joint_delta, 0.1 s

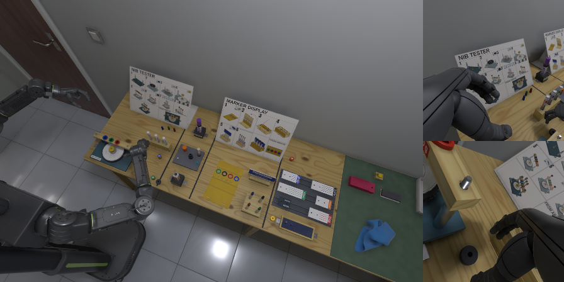R joints 44 43 -55 91 53 -54 10, 578 -186 60, 0 0 -100, 87 49 0, 63, tips 13 2 105, 20 77 106, 5 77 105, -8 34 56, -18 33 50. L joints 85 43 -70 85 99 -55 37, 611 95 350, -17 -62 -76, -97 26 0, 41, tips 13 -13 105, 20 -66 106, 5 -66 105, -9 -34 55, -18 -32 50. Torso joints 751. Base. Camera 165 -775 1382, 41 16 -90, 36 -93 0

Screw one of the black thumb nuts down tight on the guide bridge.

R490491496492487512503493t500504500i500496500m500495500r500500500l500500500 Lt500501500i500500500m500500500r500500500l500500500 B500500500
